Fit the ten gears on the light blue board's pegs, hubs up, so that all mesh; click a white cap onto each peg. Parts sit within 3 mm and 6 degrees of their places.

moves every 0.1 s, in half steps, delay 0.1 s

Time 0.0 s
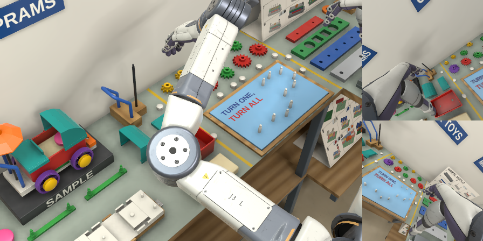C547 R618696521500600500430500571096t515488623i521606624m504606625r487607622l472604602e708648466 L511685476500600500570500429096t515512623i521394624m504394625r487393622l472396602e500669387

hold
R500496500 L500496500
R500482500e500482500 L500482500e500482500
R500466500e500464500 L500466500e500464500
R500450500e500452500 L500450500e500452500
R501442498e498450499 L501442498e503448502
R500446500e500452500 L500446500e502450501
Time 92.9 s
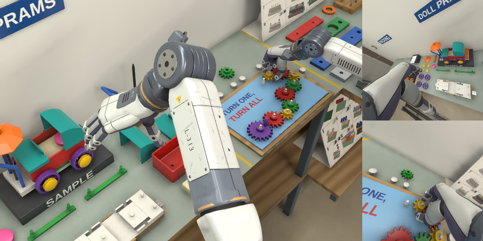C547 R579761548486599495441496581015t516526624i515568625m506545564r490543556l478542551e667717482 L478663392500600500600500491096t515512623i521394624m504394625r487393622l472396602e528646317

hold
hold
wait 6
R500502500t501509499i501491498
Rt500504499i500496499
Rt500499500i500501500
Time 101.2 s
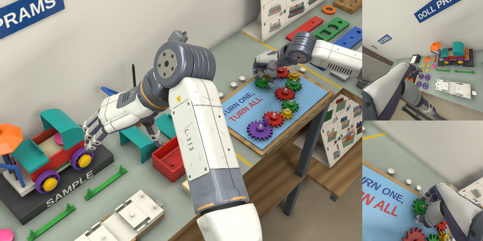C547 R572760539500600500436500577025t515518624i515573625m506545563r490543556l478542551e663714487 L478663392500600500600500491096t515512623i521394624m504394625r487393622l472396602e528646317

hold
hold
hold
hold
hold
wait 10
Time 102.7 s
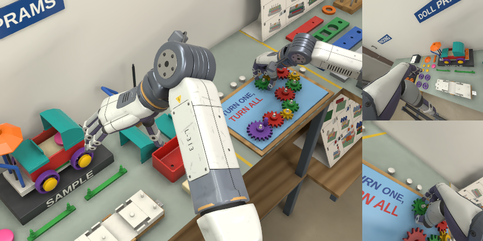C547 R572761539500600500436500577025t515518624i515573625m506545563r490543556l478542551e663715487 L478663392500600500600500491096t515512623i521394624m504394625r487393622l472396602e528646317

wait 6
Rt500507499i501494499
R500500500t500501500i500499500
Rt500498500i500502500
R500498500t500496500i500504500
R500488500t500496500i500504500
R496474499500498500500
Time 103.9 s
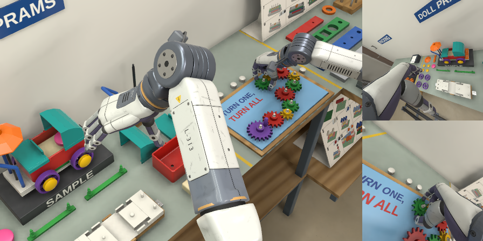C547 R572761539500600500436500577031t515515624i515577625m506545563r490543556l478542551e664715487 L478663392500600500600500491096t515512623i521394624m504394625r487393622l472396602e528646317

R478466495500494500500t500499500i500502500m500499503r500498502l500499502
R456466488500488500500t500506500i500495500m500499511r500497510l501497509
R427476480500484500500l501498509e458488540
R404490472500480500500i500495500e441490545
R390498468502478501500t500504500i500495500e426492548
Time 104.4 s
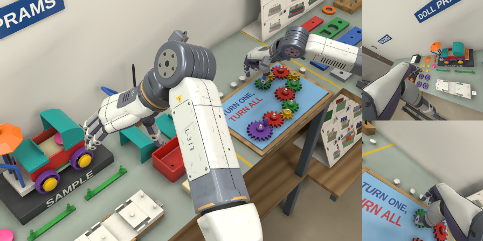C547 R562754536500600500430500571025t515518625i515574625m506543573r490540565l479539559e659713492 L478663392500600500600500491096t515512623i521394624m504394625r487393622l472396602e528646317

R384500466502476501500t500504500
R382498465500478500500t500504500
R379498465499478502500t500504499i500495499l500500499
R382500465499478502500t500500499i500499500l500500499
R381500464499476502500t500501500l500499500
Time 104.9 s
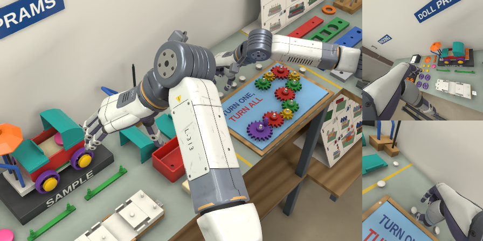C547 R533754528500600500417500556017t515524624i515569625m506543574r490540566l479539559e638711503 L478663392500600500600500491096t515512623i521394624m504394625r487393622l472396602e528646317

R379498465500476500500l500500501
R378498464502476501500
R379500462500478503500
R383500463499478502500
R395502468499478502500
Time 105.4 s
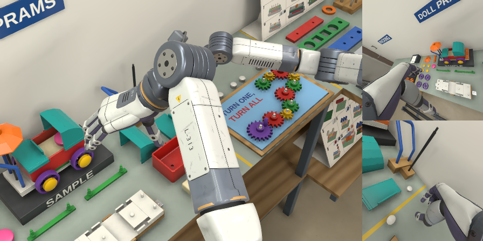C547 R503754519500600500408500539017t515524624i515570625m506544574r490540566l478539560e610713503 L478663392500600500600500491096t515512623i521394624m504394625r487393622l472396602e528646317

R413504474502478501500
R447512483502482501500
R473516492500486503500
R492516497499492502500
R498510499
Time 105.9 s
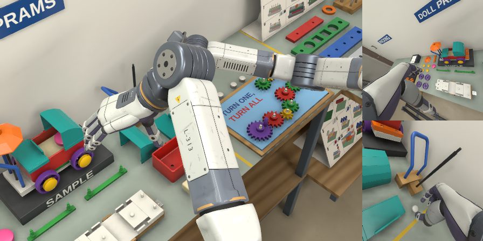C547 R488757514500600500403500524017t515524624i515570625m506544574r490540566l478539560e593713497 L478663392500600500600500491096t515512623i521394624m504394625r487393622l472396602e528646317

R500504500
hold
hold
hold
R503516500
R504530501t500505500i500495500
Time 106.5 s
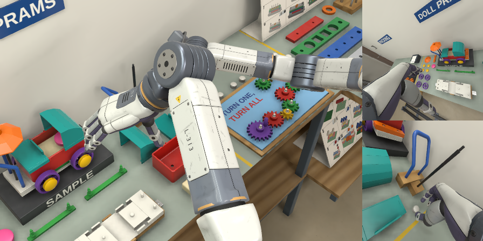C547 R487757514500600500403500524017t515524624i515570625m506544574r490540566l478539560e592713497 L478663392500600500600500491096t515512623i521394624m504394625r487393622l472396602e528646317

R503534500
R500526500t500505500i500495500
R500516500t500504500i500495500
R500510500t500504500i501495500
Rt500499500i500498500
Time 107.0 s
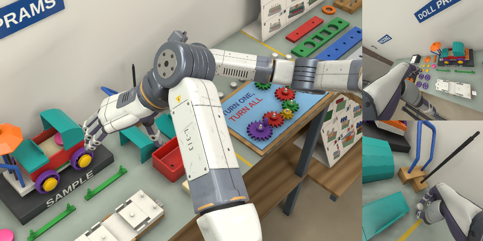C547 R488764514500600500403500524009t515530624i515564626m506544574r490540566l478539560e593715495 L478663392500600500600500491096t515512623i521394624m504394625r487393622l472396602e528646317

Rt500504498i501495498m500500499l500500499
Rt501509497i501491497m500500497r500500497l501500497
R500500500t501512497i501489497
R500490500i501490497m500500497r500500497l501501497
R503478500m500500497r500500497l501500497
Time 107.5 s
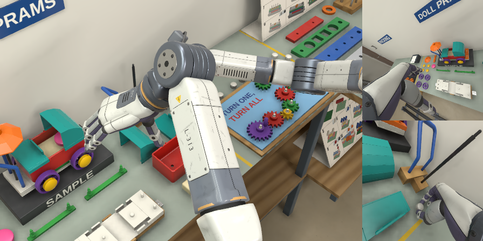C547 R488764514500600500403500524007t515530624i515562625m506544572r490540564l479539558e593715495 L478663392500600500600500491096t515512623i521394624m504394625r487393622l472396602e528646317

R506458502500496500500m500500497l500500498
R516444505500490500500m500500497r500500497l500500498
R537434511500486500500
R562434519500482500500m500500497r500501497l500501498
R586446527500482500500
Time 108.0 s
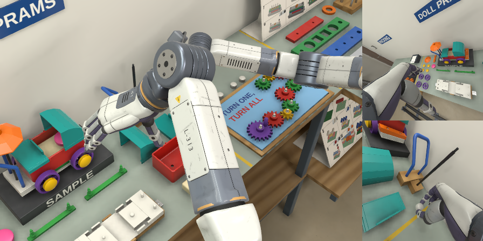C547 R491754515500600500402500518007t515531624i515562625m506544568r490540560l479540554e596712500 L478663392500600500600500491096t515512623i521394624m504394625r487393622l472396602e528646317

R600462531500480500500m500500497r500501498l500501498
R610480532498480499500
R612490533498480499500
R612496533498482499500m500501498r499501499l500501499e603464518
R612498533500482500500e597480503
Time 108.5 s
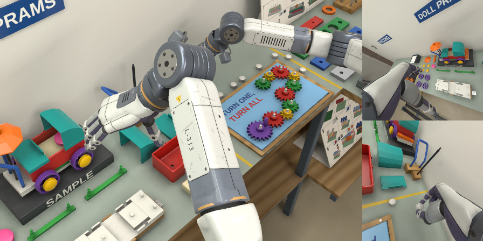C547 R516745522500600500400500502007t515531624i515562625m507544564r490541557l478541552e620702511 L478663392500600500600500491096t515512623i521394624m504394625r487393622l472396602e528646317

R612500533500480500500e590498490
R615502535498480499500r500502499
R615502535498480499500
R613502534500482497500
R613504534500482497500
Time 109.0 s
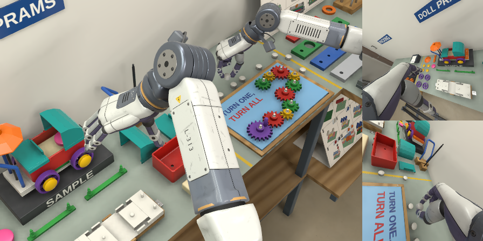C547 R543744531499600500401499486008t515531624i515562625m507545562r490543556l478542551e643701508 L478663392500600500600500491096t515512623i521394624m504394625r487393622l472396602e528646317

R612504533500480497500
R602508530500480500500
R583510525500482500500
R556516516500486497500
R528516510500488497500
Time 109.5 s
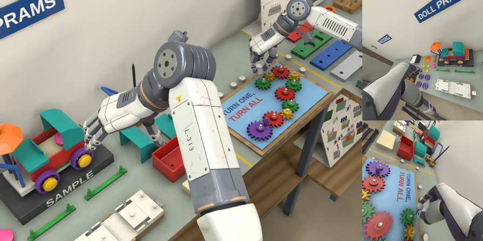C547 R569745538499600500405499470008t515531624i515562625m507545562r490543556l478542551e656705500 L478663392500600500600500491096t515512623i521394624m504394625r487393622l472396602e528646317

R510514503
R502510501
R500506500
hold
hold
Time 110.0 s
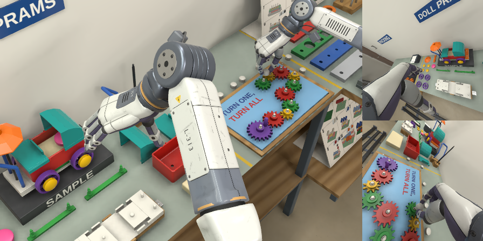C547 R572748539500600500406500465008t515531624i515562625m507545562r490543556l478542551e656705500 L478663392500600500600500491096t515512623i521394624m504394625r487393622l472396602e528646317

R496504499
R494508498
R496518499
R498526499
R500528500
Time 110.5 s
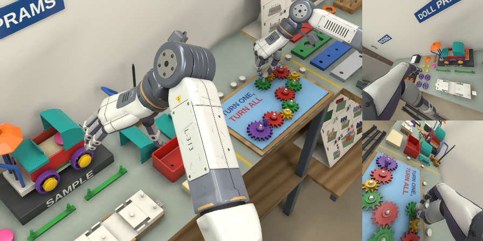C547 R572751539500600500406500465008t515531624i515562625m507545562r490543556l478542551e656705500 L478663392500600500600500491096t515512623i521394624m504394625r487393622l472396602e528646317

R500522500e498500499
R500516500
R500510500
R500506500
hold
